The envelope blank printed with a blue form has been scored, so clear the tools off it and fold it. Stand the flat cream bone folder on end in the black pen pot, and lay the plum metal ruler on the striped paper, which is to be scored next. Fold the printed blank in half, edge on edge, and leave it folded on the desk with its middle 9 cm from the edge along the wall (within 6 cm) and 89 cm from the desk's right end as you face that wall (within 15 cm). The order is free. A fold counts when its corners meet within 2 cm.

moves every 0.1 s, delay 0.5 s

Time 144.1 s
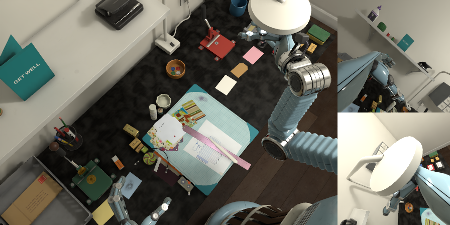C567 R556665388410515542544533583108t516523626i525655627m507655627r489656622l472656603e586720320 L481701279538512592591512461108t516477626i525345627m507345627r489344622l472344603e552735180

hold
R500501500 L500501500
R500504500e493504494 L500505500e499503497
R500509500e487508490 L500509500e497507495
R500513500e487512490 L500513500e497511495
R500517500e488515491 L500516500e498514495
R500520500e489518491 L500520500e498517495
R500523500e491521490 L500524500e499518495
R499526500e492522489 L500526500e500517495
R500524500e493521491 L500524500e500517495
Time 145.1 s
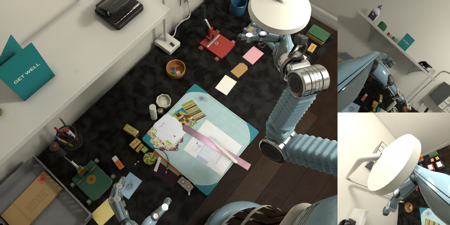C567 R556668388410515541544533584108t516523626i525655627m507655627r489656622l472656603e582723316 L481704279538512592591512461108t516477626i525345627m507345627r489344622l472344603e551738179

R501521500e493519495 L500521500e499517497
R500518500e492517499 L501518500e498518498
R500520500e492519498 L501520500e499518497
R500522500e493520496 L500522500e499518497
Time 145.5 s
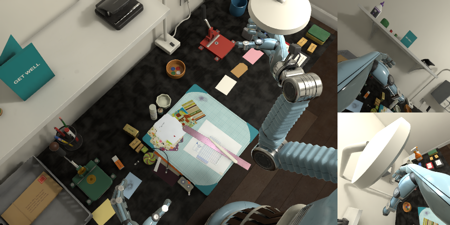C567 R555678388410515541544533584108t516523626i525655627m507655627r489656622l472656603e578733312 L481714279537512592591512461108t516477626i525345627m507345627r489344622l472344603e551746176

R500521500e493519498 L500520500e498518498
R500520500e492518499 L500519500e498518498
R500519500e492518500 L500519500e498518498
R500520500e493519500 L500521500500500499500e499518497
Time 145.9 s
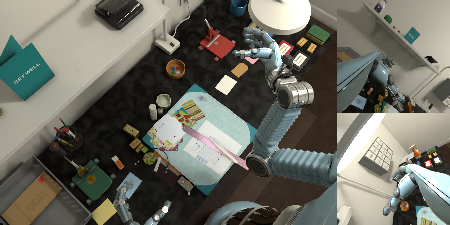C567 R555688388410515541544533584108t516523626i525655627m507655627r489656622l472656603e575741310 L481724279537512592591512461108t516477626i525345627m507345627r489344622l472344603e550754175

R500522500e493520499 L500522500e499518497
R500522501e494521501 L501522500e499518497
R500521501e500523509 L500521500e499518497
R501519500e509526520 L500519500e498518498
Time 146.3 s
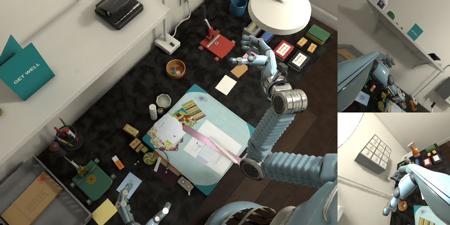C567 R555698388410515541544533584108t516523626i525655627m507655627r489656622l472656603e571750309 L481733279537512592591512461108t516477626i525345627m507345627r489344622l472344603e549762174

R500521500499500499500e517529527 L501519500e498517498
R498525502e515528521 L501520500e499516497
R497528503499499498500e507526510 L500520500e498516497
R496531503498499498500e502526503 L499521500e498516497
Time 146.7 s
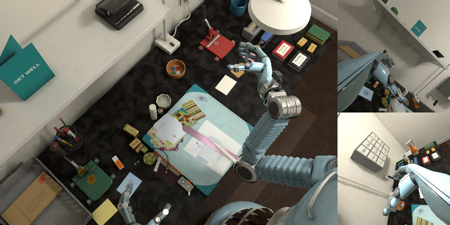C567 R555707388410515541544533583108t516523626i525655627m507655627r489656622l472656603e570760310 L481743279538512592592511461108t516477626i525345627m507345627r489344622l472344603e549770173

R496529503498500498500e500525502 L500520500e499516497
R496528504e499524502 L501519500e499515497
R496530504498500498500e499525501 L500519500e498515497
R496531504498500498500e499524501 L500519500e498514497
